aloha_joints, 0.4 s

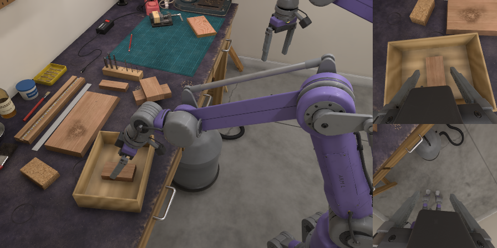R joints -20 19 72 -3 82 20, 485 1 237, 0 0 -100, 0 -100 0, 80. L joints 42 23 111 -2 56 16, 425 625 65, 27 40 -88, 83 -56 0, 80. Torso joints 271. Camera -150 689 803, 61 -32 -72, -47 -88 0
[0.734, 0.398, 1.938, -0.035, 0.976, 0.281, 1.00, -0.351, 0.340, 1.263, -0.052, 1.430, 0.355, 1.00, 0.271]

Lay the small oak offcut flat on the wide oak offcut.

[0.728, 0.445, 2.023, -0.039, 0.966, 0.300, 1.00, -0.351, 0.340, 1.263, -0.052, 1.430, 0.355, 1.00, 0.271]
